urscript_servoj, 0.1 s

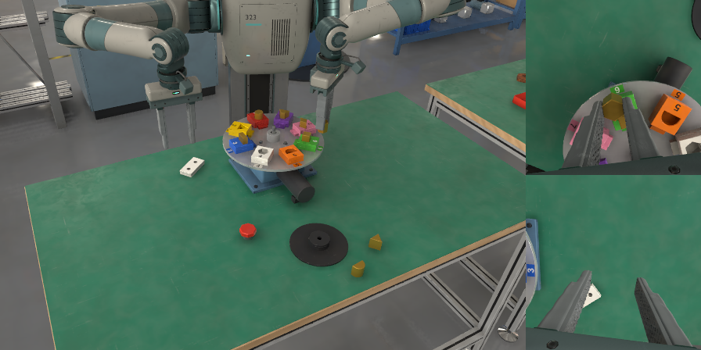R joints 105 50 -95 104 -79 94 -142, 586 -295 1019, 0 0 -100, 27 -96 0, 59. L joints 116 30 -107 114 -71 78 -46, 522 106 1012, -1 0 -100, 82 -57 -1, 25. Torso joints 659. Base. Camera 1648 -222 1717, -78 11 -61, 13 99 2
servoj([1.8377, 0.8738, -1.6598, 1.8201, -1.3770, 1.6430, -2.4703]) # right
rq_move(138) # right
servoj([2.0166, 0.5184, -1.8696, 1.9855, -1.2373, 1.3659, -0.8055]) # left
rq_move(204) # left
set_torso([0.659])
set_base([0.000, 0.000, 0.0000])

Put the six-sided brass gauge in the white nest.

servoj([1.8370, 0.8749, -1.6597, 1.8210, -1.3775, 1.6417, -2.4706]) # right
servoj([2.0142, 0.3406, -1.8472, 1.8481, -1.1993, 1.3553, -0.7005]) # left
rq_move(224) # left
set_base([0.000, 0.000, 0.0002])
